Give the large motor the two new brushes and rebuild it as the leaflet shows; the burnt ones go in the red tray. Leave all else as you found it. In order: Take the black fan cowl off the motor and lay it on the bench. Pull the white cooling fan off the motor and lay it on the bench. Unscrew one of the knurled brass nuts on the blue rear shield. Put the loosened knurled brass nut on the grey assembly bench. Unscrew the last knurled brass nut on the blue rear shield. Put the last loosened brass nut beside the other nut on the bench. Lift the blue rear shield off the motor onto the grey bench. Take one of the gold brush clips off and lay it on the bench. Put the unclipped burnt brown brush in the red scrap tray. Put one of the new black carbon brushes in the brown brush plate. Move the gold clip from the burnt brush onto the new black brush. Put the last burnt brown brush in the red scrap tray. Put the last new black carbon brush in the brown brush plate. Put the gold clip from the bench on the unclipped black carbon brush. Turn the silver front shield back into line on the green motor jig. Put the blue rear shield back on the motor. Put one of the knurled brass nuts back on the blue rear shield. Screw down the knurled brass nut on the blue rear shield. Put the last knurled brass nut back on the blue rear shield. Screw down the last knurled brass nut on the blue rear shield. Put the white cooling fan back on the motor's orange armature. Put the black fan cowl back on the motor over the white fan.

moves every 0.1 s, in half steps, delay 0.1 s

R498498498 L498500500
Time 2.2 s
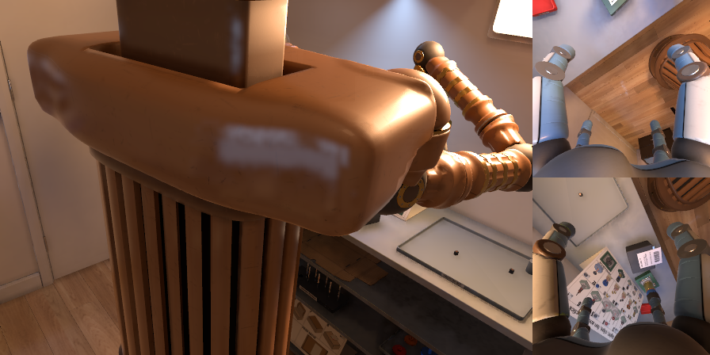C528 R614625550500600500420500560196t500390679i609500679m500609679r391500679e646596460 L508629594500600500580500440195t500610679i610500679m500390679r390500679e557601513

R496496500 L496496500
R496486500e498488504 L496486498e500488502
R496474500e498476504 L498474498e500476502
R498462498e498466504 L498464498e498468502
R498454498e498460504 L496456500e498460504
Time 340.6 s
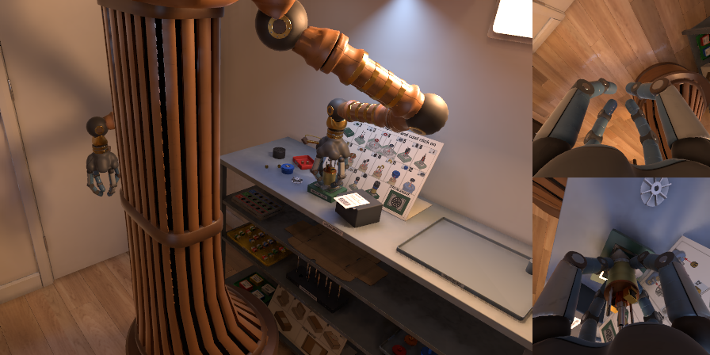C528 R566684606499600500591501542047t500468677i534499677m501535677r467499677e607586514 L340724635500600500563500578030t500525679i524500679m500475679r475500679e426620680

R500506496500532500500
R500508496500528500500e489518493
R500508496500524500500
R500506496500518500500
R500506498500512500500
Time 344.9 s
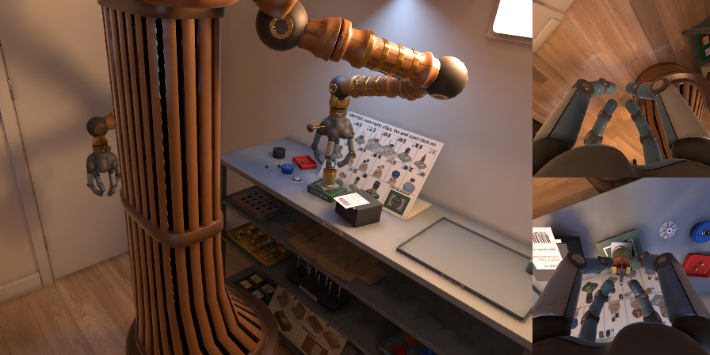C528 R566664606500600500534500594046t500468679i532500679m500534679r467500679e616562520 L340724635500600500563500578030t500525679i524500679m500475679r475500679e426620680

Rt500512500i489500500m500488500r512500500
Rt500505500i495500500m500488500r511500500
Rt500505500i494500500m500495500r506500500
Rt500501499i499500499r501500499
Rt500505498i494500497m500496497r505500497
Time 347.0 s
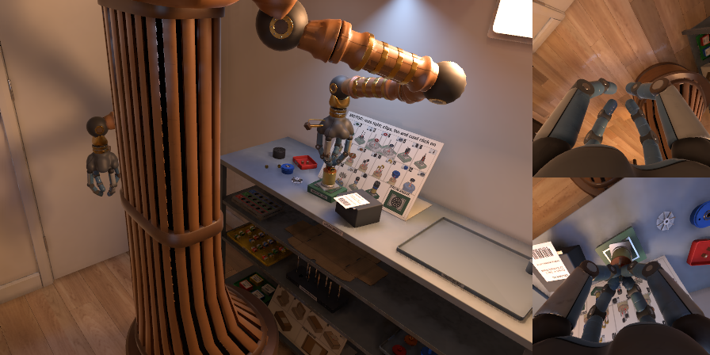C528 R566664606500600499553501585004t500488676i512499676m501511676r488500676e615565519 L340724635500600500563500578030t500525679i524500679m500475679r475500679e426620680

R498500498502534500500
R498498498502534498500m498494496e495516492
R500498498500536498500m497494497
R498500498500536500500
R498498498500536500500
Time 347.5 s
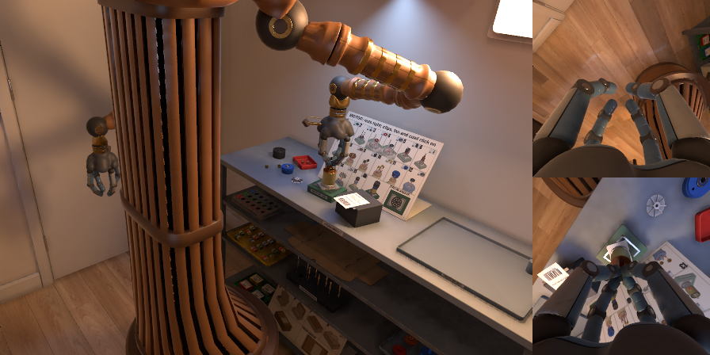C528 R566664606500600500578500563004t500488676i512499676m502511676r489500676e614571517 L340724635500600500563500578030t500525679i524500679m500475679r475500679e426619680

R500500496500536500500i493501497m496494497
R500500498500534500500e493520493
R498498498500534500500m491494497r506498497
R498500500500536500500i493503496m489494496
R498500500500534500500t501503499i493503496m486494496r506497497
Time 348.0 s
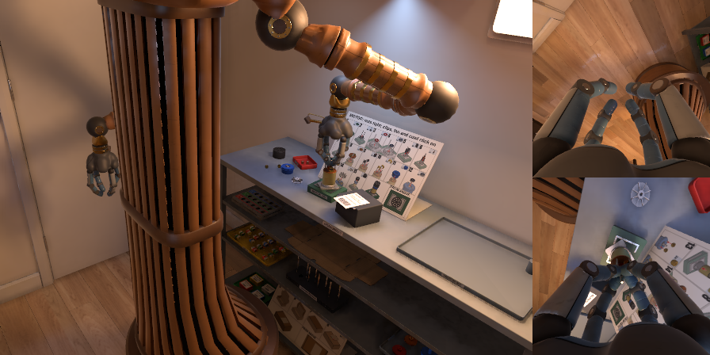C528 R567664606500600499594501535004t500488676i512498677m509512676r489501676e611577514 L340724635500600500563500578030t500525679i524500679m500475679r475500679e426619680

R498500500500526500500i493502496m490495497r504499498
R500500498500498500500i493503496
R500500500i492504496m487494498
Ri492504496r504499498
hold
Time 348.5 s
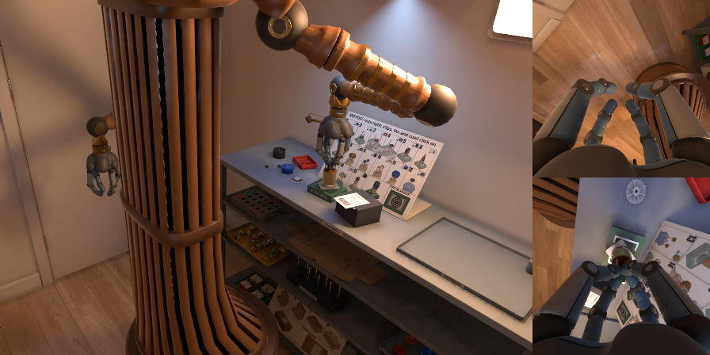C528 R567664606500600499596501529003t500488676i513498677m511511675r490501676e610579513 L340724635500600500563500578030t500525679i524500679m500475679r475500679e426619680

hold
R498500496502488500500t500502499i495502497m489497499r503499499
R499500494504474500500t500498501i500502500m489502502r497499502
R499502492502468500500
R501502490500466500500i500501500m492502501e512472505
R501502492500470500500t500498501i500501500
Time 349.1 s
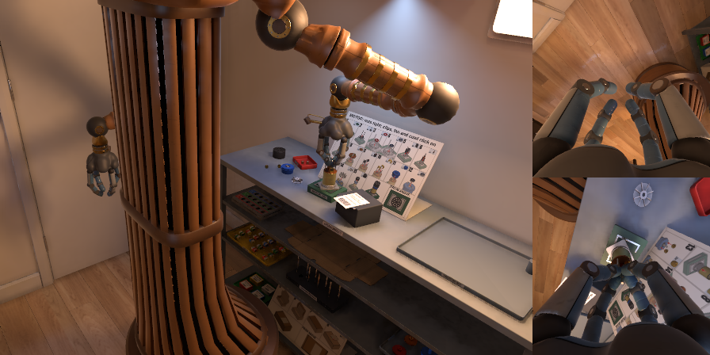C528 R567664605500600500590500544006t500487677i514499677m506512677r487501677e611577512 L340724635500600500563500578030t500525679i524500679m500475679r475500679e426619680

R501502494500476500500m496501501
R498502496500486500500t500499501
R500500496500494500500t500501500i498501499m498499500r501500499
R500500496
Rt500498501i502500501m498502501r497500501
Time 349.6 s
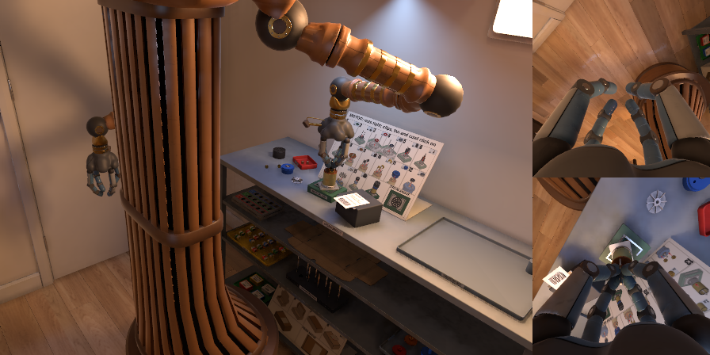C528 R567665604500600500579500561008t500486678i514500678m502514678r487500678e613572513 L340724635500600500563500578030t500525679i524500679m500475679r475500679e426620680

R500500496500500500500r497500502
R500498498m497503502
hold
R500500498
Rm497502501
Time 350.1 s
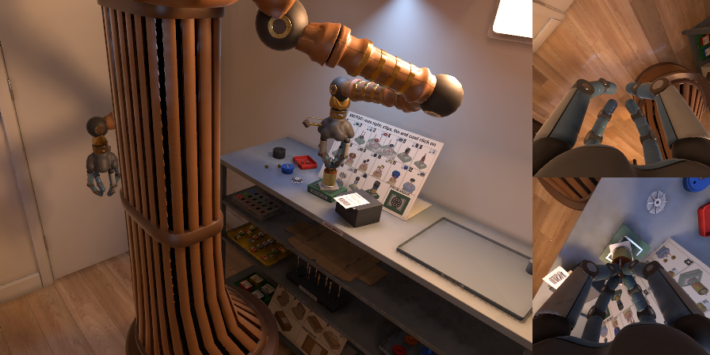C528 R567665604500600500579500561011t500484679i515500678m501515679r484500679e613572513 L340724635500600500563500578030t500525679i524500679m500475679r475500679e426620680

hold
R500500496m496503501
R503500494500504500500
R503500492500510500500
R503500494500516500500
R503500494500518500500
R500500496500522500500m496502501
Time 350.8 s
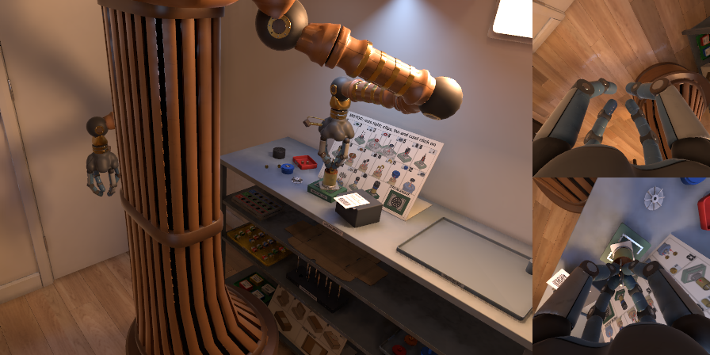C528 R567665604500600500584500554013t500484679i515500678m501516679r484500679e613574512 L340724635500600500563500578030t500525679i524500679m500475679r475500679e426619680

R500500496500528500500
R500502496500528500500m495502501
R500502496500528500500e494514497
R500502496500528500500
R500502496500528500500
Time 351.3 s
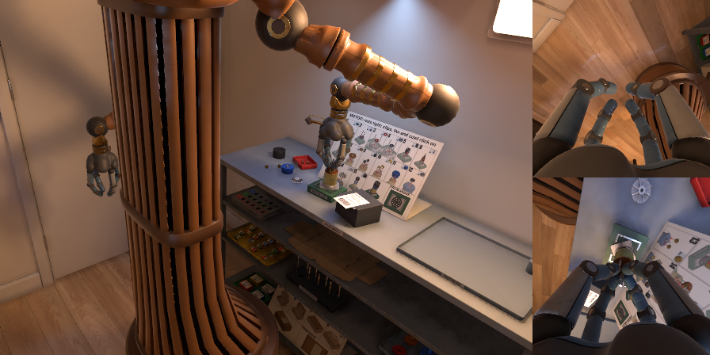C528 R567665604500600500595500532013t500484679i515500678m501516679r484500679e611578510 L340724635500600500563500578030t500525679i524500679m500475679r475500679e426620680

R500502496500526500500m494501500
R500502496500524500500m493501500
R500502496500520500500t500501499
R500502498500514500500m492501501
R500502498500508500500
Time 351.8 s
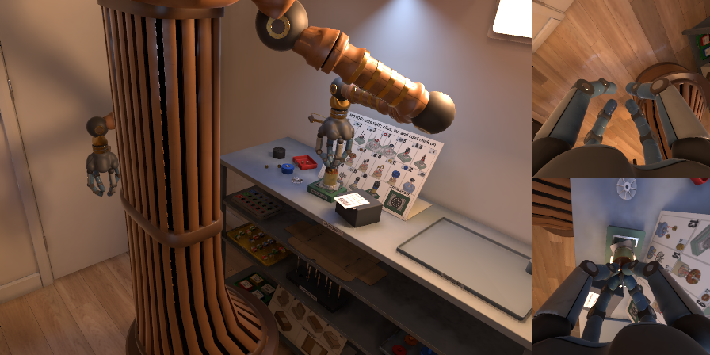C528 R567665604500600500599500512013t500484679i515500678m502516679r484500679e609583509 L340724635500600500563500578030t500525679i524500679m500475679r475500679e426620680

Ri501500501
hold
Rm491502501
hold
R500500502500498500500
R501500506500494500500
R501500508t500501500
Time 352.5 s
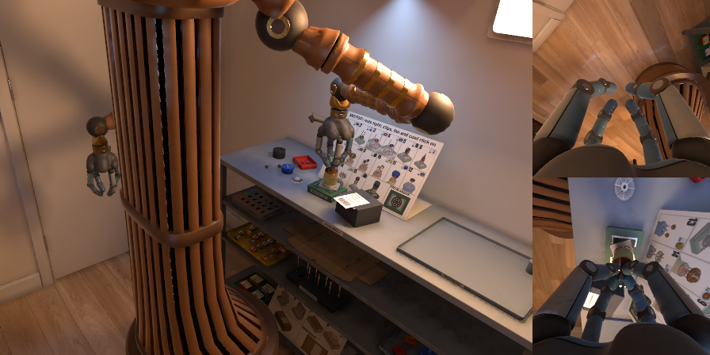C528 R567665605500600500599500511013t500484679i515500679m500516679r484500679e608583509 L340724635500600500563500578030t500525679i524500679m500475679r475500679e426620680

R499498508500502500500
R498498504500508500500r501500499
R500498502500512500500m496500500e497502506
R500498498500516500500m497500500
R500500496500518500500m498500500
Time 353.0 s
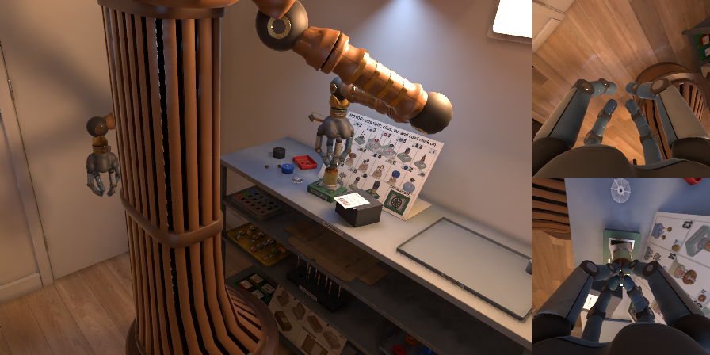C528 R567665607500600500600500508013t500485679i516500679m496517679r484500679e608584512 L340724635500600500563500578030t500525679i524500679m500475679r475500679e426619680

R498500496500518500500m499500500
R498500496500518500500m499500499
R498500496500514500500
R498500496500508500500
Rm498499500
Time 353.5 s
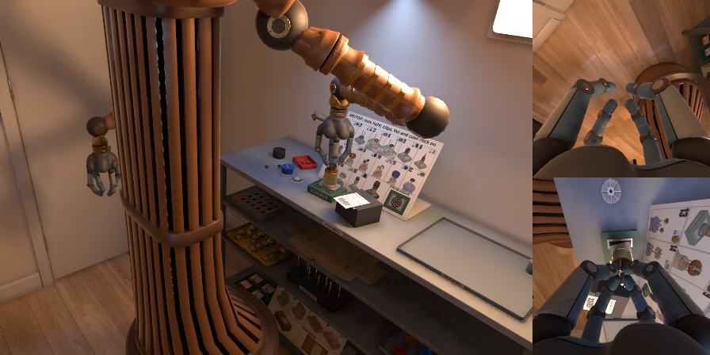C528 R567665606500600500600500492013t500484679i516500679m499517679r485500678e606587511 L340724635500600500563500578030t500525679i524500679m500475679r475500679e426619680

R500498498
hold
Rm497498499
Rm498498499
R498500498502502500500
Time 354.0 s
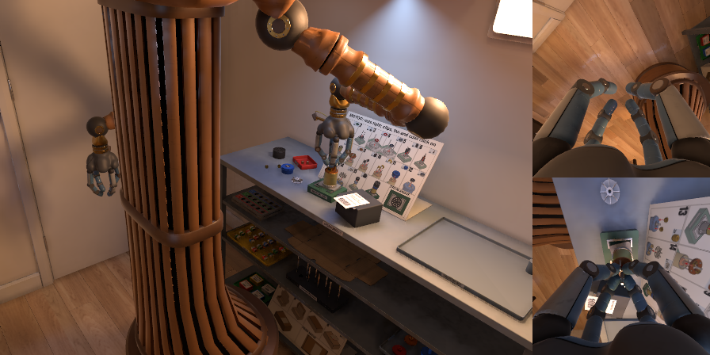C528 R567665606500600500600500491013t500484679i516500679m499516679r485500678e606587511 L340724635500600500563500578030t500525679i524500679m500475679r475500679e426619680

R498500498502504500500
R496500500500508500500
R496500502500510500500
R496500502500510498500
R496500500500512498500e500504504
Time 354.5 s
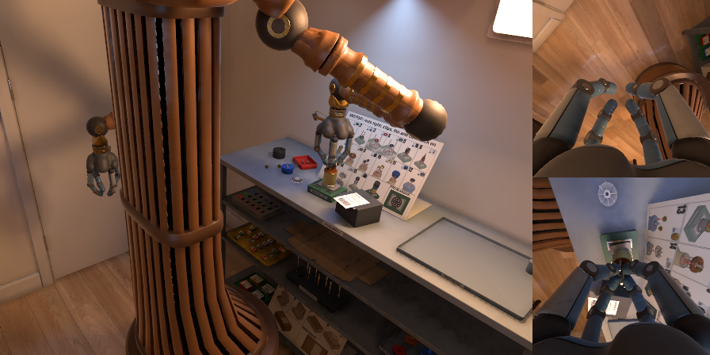C528 R566665607500600500599500485012t500484679i516500679m499516679r485500678e606588511 L340724635500600500563500578030t500525679i524500679m500475679r475500679e426619680

R496500498500514500500m499498499
R498502498500514500500
R498502498500514500500m499498499
R498500498500514500500
R500500498500512500500t500499500
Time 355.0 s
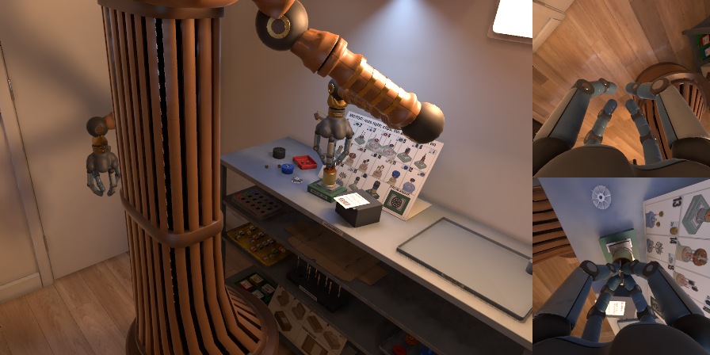C528 R566665607500600500596500473012t500484679i516500679m500516679r485500678e605590511 L340724635500600500563500578030t500525679i524500679m500475679r475500679e426619680

R500500498500510500500
hold
Rt500501500
R500500498502502500500m498499500
hold
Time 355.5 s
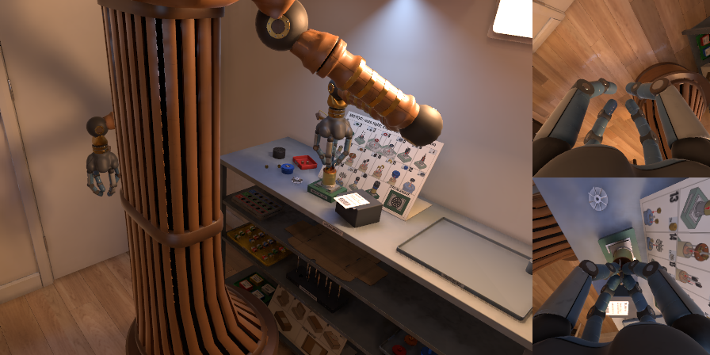C528 R566665607500600500595500468012t500484679i516500679m501515679r485500678e604592510 L340724635500600500563500578030t500525679i524500679m500475679r475500679e426620680

hold
R500500498500482500500m497500500
R500498496500466500500t500499500i503500500m497502500r497500501e517472510
R500498496500472498500t500492500i508500500m498509500r491500501
R500502496500484500500t500484500i513500500m500515500r486500501
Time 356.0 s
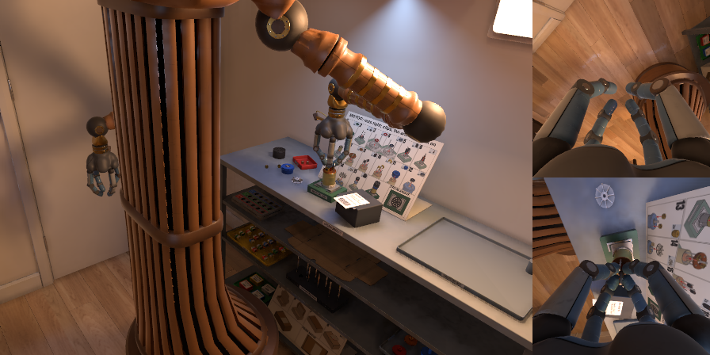C528 R566665607500600500598500482014t500482679i517500679m498516679r483500679e605589511 L340724635500600500563500578030t500525679i524500679m500475679r475500679e426620680

R500510496500486500500t500482497i517500500m502518500r483500500
R502522496500486500500t500481499i518500500m502518500r482500500
R502534496500486500500t500485500i518500500m501518500r482500500
R502542496500486500500
R502554498502490500500e494510501
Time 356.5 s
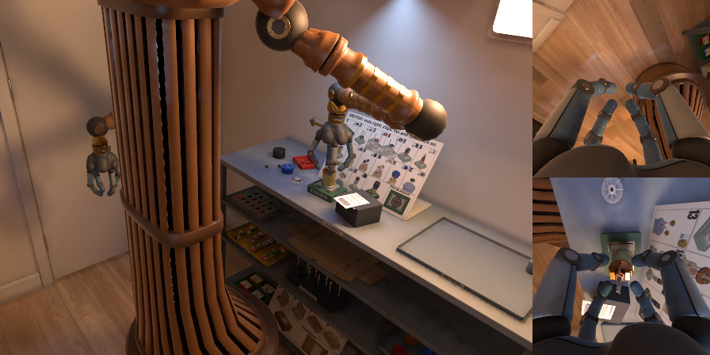C528 R566671606500600499600500496066t500456678i541500679m500542678r458500679e606588511 L340724635500600500563500578030t500525679i524500679m500475679r475500679e426620680

R504564498
R504554498
R502536496
R500516496
hold
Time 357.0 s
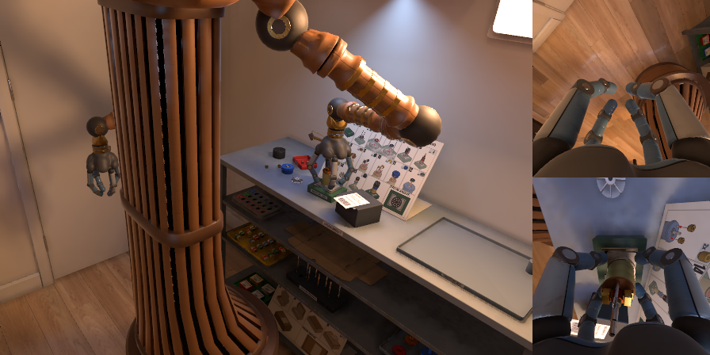C528 R567685606500600500600500499073t500454678i546500679m500546678r454500679e603593511 L340724635500600500563500578030t500525679i524500679m500475679r475500679e426620680

hold
hold
Rt500502500i497500500m500498500r503500500
Rt500507500i492500500m500493500r506500500
R498498500t500510500i495500500m500490500
Rt500504500i495500500m500496500r506500500
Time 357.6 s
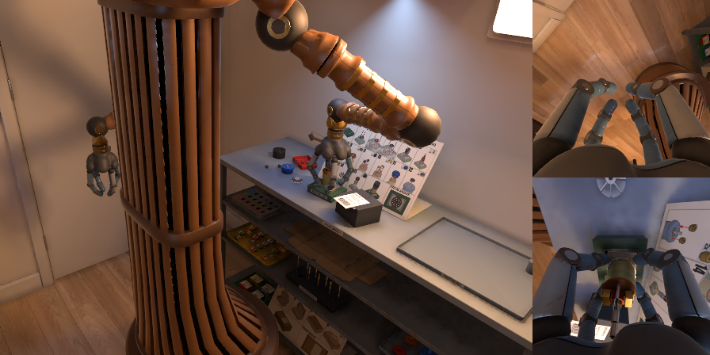C528 R567685606500600500600500499064t500459678i541500679m500542679r458500679e603593511 L340724635500600500563500578030t500525679i524500679m500475679r475500679e426620680

Rt500504500i496500500m500496500r506500500
Ri495500499m500497499r505500499
Rt500501500i498500500m500499500
Rt500501499i497500499m500498499r504500498
Rt500504498i493500497m500493498r508500497
R498500496t500507498i489500496m500490497r510500497
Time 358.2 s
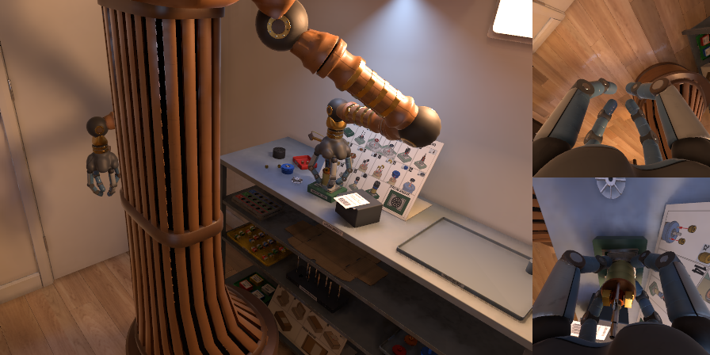C528 R567684607500600500600500499052t500464678i536500678m500536678r466500678e603593511 L340724635500600500563500578030t500525679i524500679m500475679r475500679e426620680

R494500496t500506498m500491497r509500497
R493500493r509500496
R493500493t500503499i493500498m500494498r507499498
R490500495t500501499i495500498m500496498r505499498
R490500495i496500499m500497499r504499499
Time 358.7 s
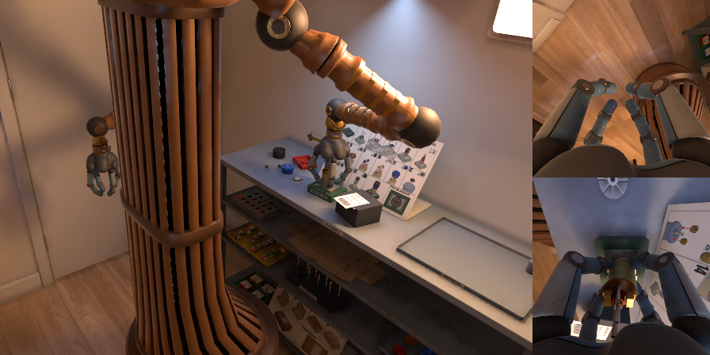C528 R566684606501600501600499499047t500467677i534500678m500533677r468501678e603593510 L340724635500600500563500578030t500525679i524500679m500475679r475500679e426620680

R490498495t500499500i497499499m500498499r502499499
R490498495
Rt500500501i495498498m499495499r503499499
R492500495t500497502i501498501m499499501r495499502
R498498498500500500500r494499502
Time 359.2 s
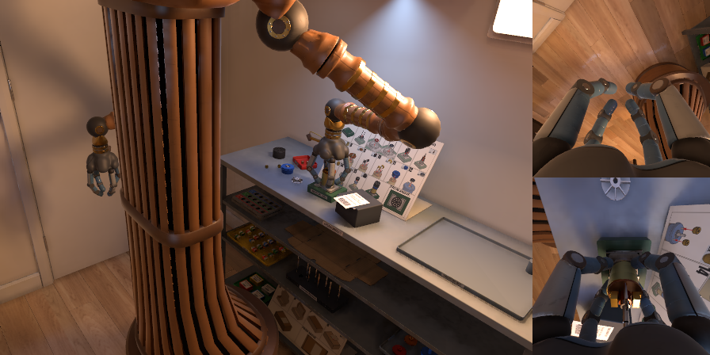C528 R565684606501600500600499499051t500467677i535502678m501537679r469501677e603594510 L340724635500600500563500578030t500525679i524500679m500475679r475500679e426620680

Ri501498501
Ri500498500r498500500
R500500498i499500499m499496499
Rr501500500
Rm498495499
Rm498495498
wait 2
Rm499495498
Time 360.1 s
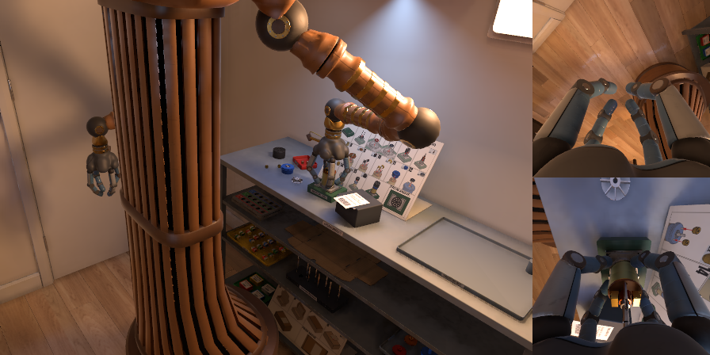C528 R565684606501600500600499499053t500464679i536500679m500537679r464500679e602594510 L340724635500600500563500578030t500525679i524500679m500475679r475500679e426620680

Ri500501500r499500500
R500498498t500494500i506501500m499502498r494500500
R506498501500500502500t500490500i512501500m499507498r490500500
R508498501i510500500m499509498
R506496501i505500500m500507500
Rm501504501
Rm501501502
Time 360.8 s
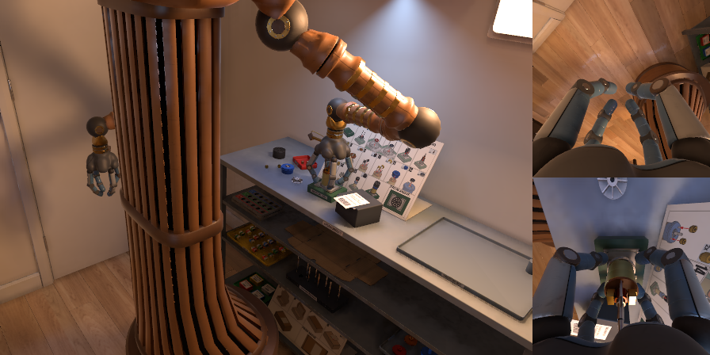C528 R566684606500600500600500499071t500454679i546500679m499545677r455500679e603594510 L340724635500600500563500578030t500525679i524500679m500475679r475500679e426620680

hold
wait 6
R500480498
R500458498
R500432498e518470502
R500412498e522462506
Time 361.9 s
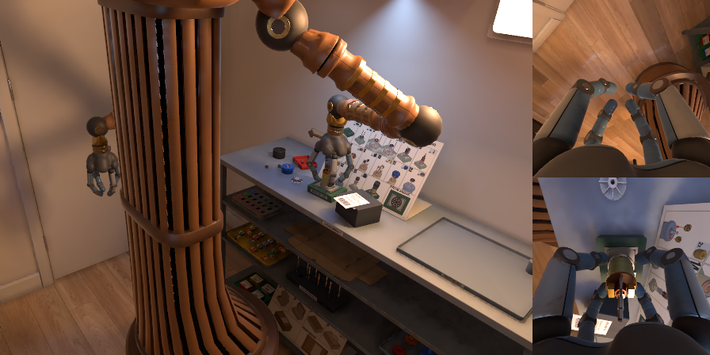C528 R566680606500600500600500499072t500454679i546500679m500546679r454500679e604592510 L340724635500600500563500578030t500525679i524500679m500475679r475500679e426620680

R498402498e522460506
R496398500t500497500i502500500m500503500r497500500e521460510
R491400509498502500500e518466528
R480410520498506500500e514474543
R469434533500510500500e505486559
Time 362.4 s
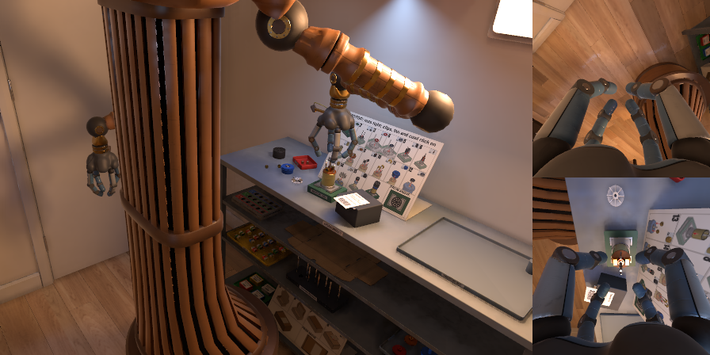C528 R566654607500600501600500498076t500452679i548500679m500548679r452500679e609582512 L340724635500600500563500578030t500525679i524500679m500475679r475500679e426620680

R460466543500510500500e498498568
R454506550
R451538554500502502500
R449556556
R447562558e468532574
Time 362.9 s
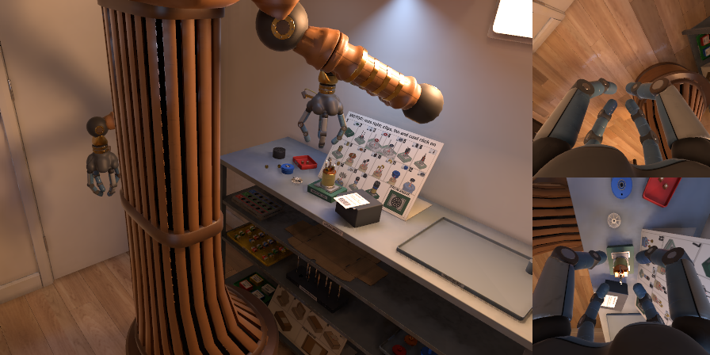C528 R555649620500600500600500492078t500451679i548500679m500548679r451500679e608583530 L340724635500600500563500578030t500525679i524500679m500475679r475500679e426620680

R445562559e466528573
R445562559e462530571
R447564558e458532567
R447564558e454532564
R449560556e453528560
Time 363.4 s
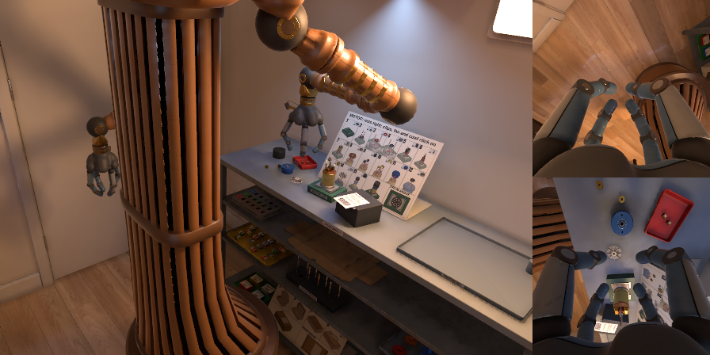C528 R541666637500600499600500491078t500451679i548500679m500549679r451500679e598592550 L340724635500600500563500578030t500525679i524500679m500475679r475500679e426620680

R454556550e453526554
R465544539e464518541
R476528526
R489512511
hold
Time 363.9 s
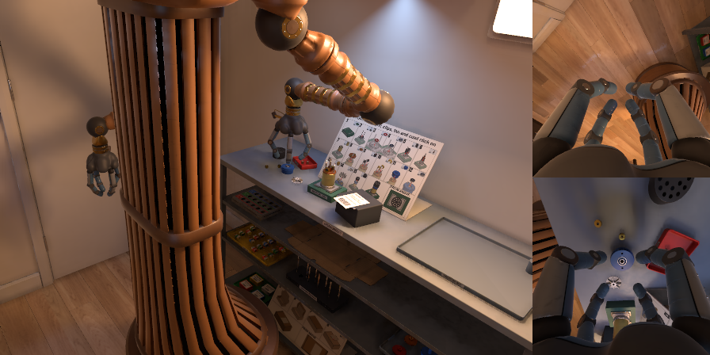C528 R530680650500600499600500492078t500451679i548500679m500549679r451500679e587598564 L340724635500600500563500578030t500525679i524500679m500475679r475500679e426620680

hold
hold
hold
hold
hold
hold
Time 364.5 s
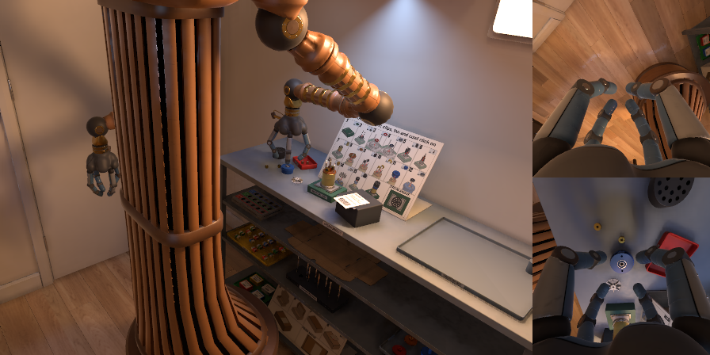C528 R529680650500600500600500492078t500451679i548500679m500549679r451500679e587598563 L340724635500600500563500578030t500525679i524500679m500475679r475500679e426620680

hold
R500518498500496500500
R502538498500490500500
R500552498500492500500
R500556498500496500500e486514503
R500544496
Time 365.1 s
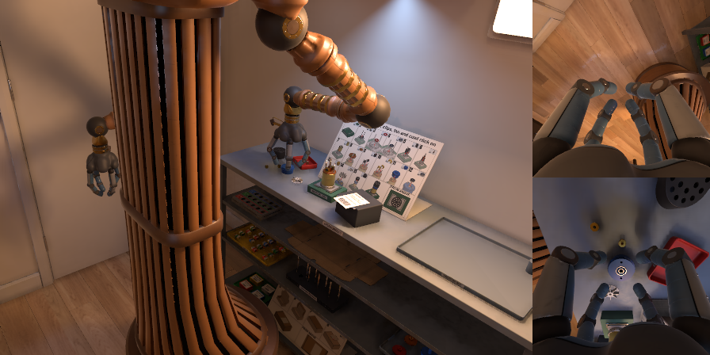C528 R529689650499600500600501497078t500451679i548500679m500549679r451500679e585600563 L340724635500600500563500578030t500525679i524500679m500475679r475500679e426620680

R502526498502498498500
R500512496
hold
hold
hold
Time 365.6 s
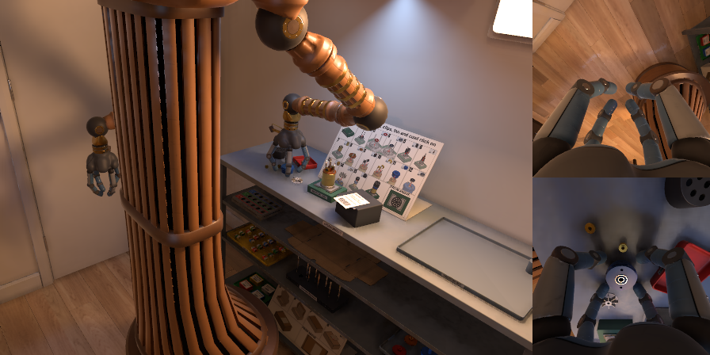C528 R530695650500600500600500498078t500451679i548500679m500549679r451500679e583602563 L340724635500600500563500578030t500525679i524500679m500475679r475500679e426620680

Rt500503500i497500500m500497500r504500500
Rt500505500i495500500m500494500r506500500
Rt500505500r506500500
Rt500505500i495500500m500494500r506500500
R500500498t500505500i495500500m500494500r506500500
Rt500505500i495500500m500494500r506500500
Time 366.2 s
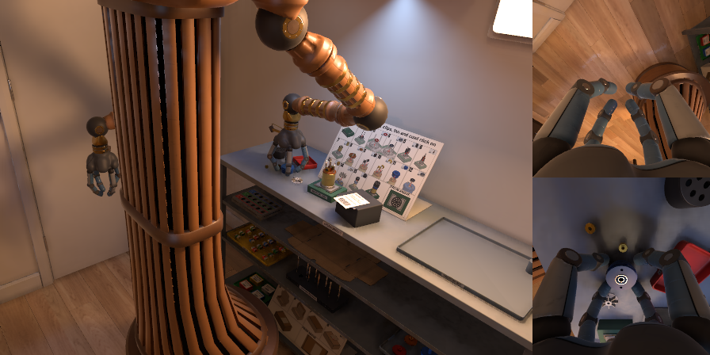C528 R530695650500600500600500498064t500458679i542500679m500542679r459500679e583602563 L340724635500600500563500578030t500525679i524500679m500475679r475500679e426620680

Rt500505500i495500500m500494500r506500500
Rt500505500i495500500m500494500r506500500
Rt500505500i495500500m500494500r506500500
Rt500505500i495500500m500494499r506500499
Rt500501500i499500500m500498499r502500499
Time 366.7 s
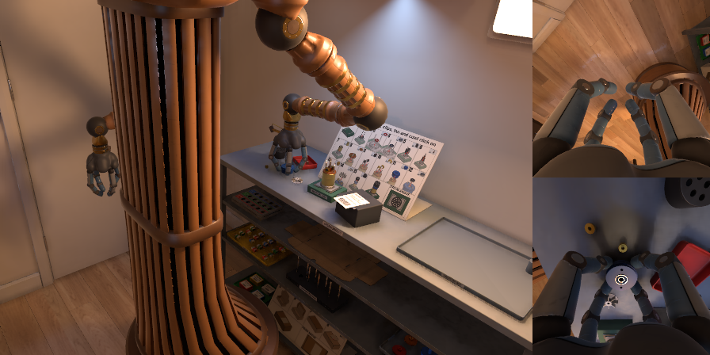C528 R530695650500600500600500498050t500465679i536500679m500534680r466500680e583602563 L340724635500600500563500578030t500525679i524500679m500475679r475500679e426620680

Rt500507496i489500495m500487494r512500494
Rt500515493i479500490m500477489r522500489
Rt500520490i472500485m500470484r529500485
hold
R500496498
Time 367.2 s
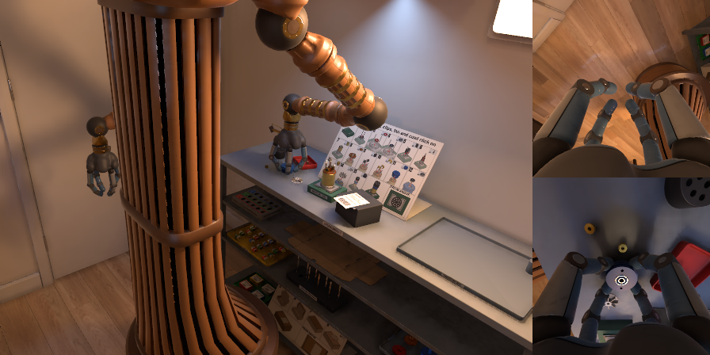C528 R530695650500600500600500498044t500468678i533500678m500531678r469500678e583602563 L340724635500600500563500578030t500525679i524500679m500475679r475500679e426620680

R500488498
R500478498r527501486
R500464496
R503450492e516480501
R516442477e529474486
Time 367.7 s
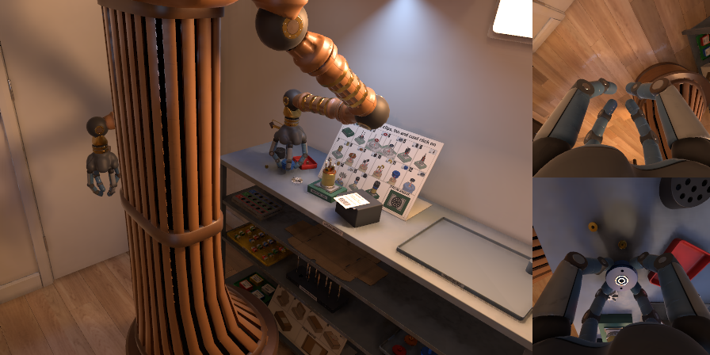C528 R530689650500600500600500498044t500468678i533500678m500531678r469500678e585601563 L340724635500600500563500578030t500525679i524500679m500475679r475500679e426620680

R531438461e539476467
R543438447e544476452
R549436440e547472444
R551434438e545470440
R551434438e543468439
